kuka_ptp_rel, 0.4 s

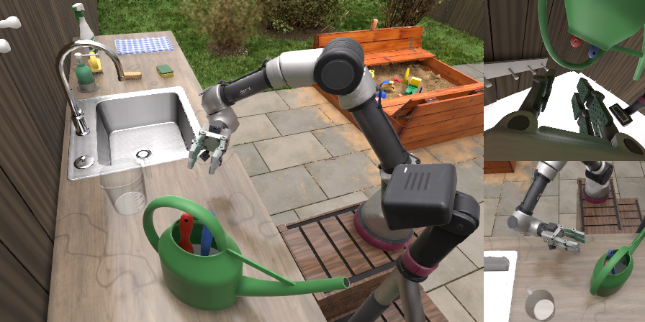R joints -50 35 90 95 105 -130, 416 479 274, -85 49 22, -52 -85 -11, 41. Camera -98 604 760, 67 -30 -68, -35 -93 6

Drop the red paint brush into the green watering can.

END
